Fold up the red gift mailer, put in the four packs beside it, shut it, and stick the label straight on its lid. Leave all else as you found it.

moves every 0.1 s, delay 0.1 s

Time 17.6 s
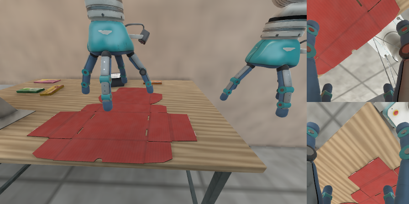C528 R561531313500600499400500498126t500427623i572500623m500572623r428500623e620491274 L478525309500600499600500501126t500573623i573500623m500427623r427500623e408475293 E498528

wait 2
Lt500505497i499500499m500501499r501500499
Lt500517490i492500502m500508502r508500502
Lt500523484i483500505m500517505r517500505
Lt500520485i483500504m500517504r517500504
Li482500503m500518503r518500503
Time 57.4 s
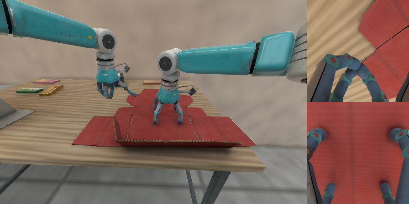C528 R513567346500599511429508430113t500437623i563500623m500563623r437500623e565502292 L453553358493599507600507499096t500602602i505500616m500493617r495500616e419484294 E498528

L501499500499500500500
Ri491500502
hold
L498500500500500501500
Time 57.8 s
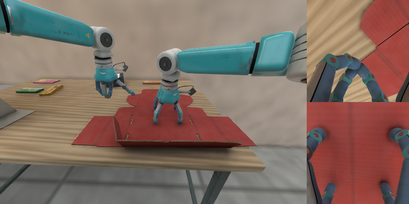C528 R512567346500599511429508430113t500437623i563500623m500563623r437500623e565502292 L453553358493600506600507499096t500602602i505500616m500493617r495500616e420484294 E498528

L488501500501499507500
L478502500501499513500
L474502500501499515500
Ri492500502 L474502499501499516500
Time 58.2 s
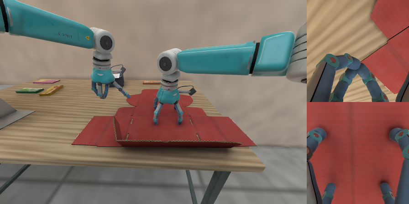C528 R512567346500599511429508430113t500437623i563500623m500563623r437500623e565502292 L445553358478597508597522500096t500602602i505500616m500493617r495500616e419483295 E498528

L475502499501499516500
Ri492500501m500499500 L477505499501498516500
L479513498503498516500
L482520497505499514500
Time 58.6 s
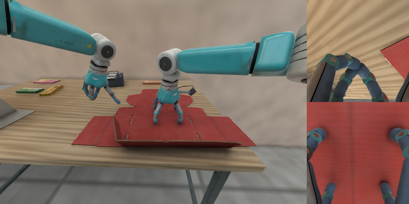C528 R512568346500599511429508430113t500437623i563500623m500563623r437500623e565502292 L434556357455589510589545503096t500602602i505500616m500493617r495500616e421484295 E498528

L490520498505499509500
Rm500499501 L499515499504499503500
L506508499
Ri492500503m500499502 L508504499501501499500
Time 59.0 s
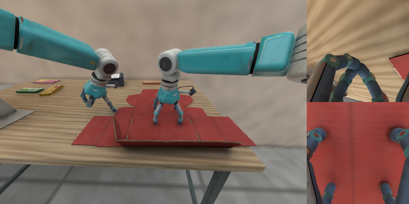C528 R513568346500599511428508431113t500437623i563500622m500564622r437500623e565502292 L432562357449585515586551507095t500602603i505500616m500493617r495500616e422488294 E498528

L505508501498502493500
L500512503496503486500
L498513503496503483500
L498512502497503483500t500503497
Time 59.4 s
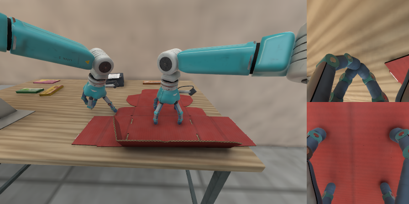C528 R513567346500599511429508430113t500437623i563500623m500563623r437500623e565502292 L432566358464593513593535503092t500599606i505500616m500493617r495500616e417489293 E498528

L499512502498503483500
L499511502499503483500
L500508502500502484500t500503497
L502505502501502486500
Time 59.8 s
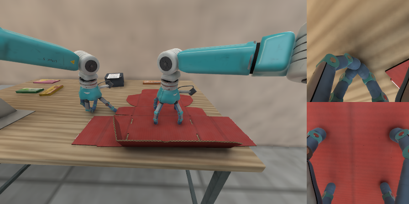C528 R513567346500599511429508430113t500437623i563500623m500563623r437500623e565502292 L431571358488599512599512500092t500598606i505500616m500493617r495500616e410492291 E498528

L504501502501502489500
L504499501500501491500t500502497
L504499501500501494500t500503497r513500490
Ri493500502 Lt500504496
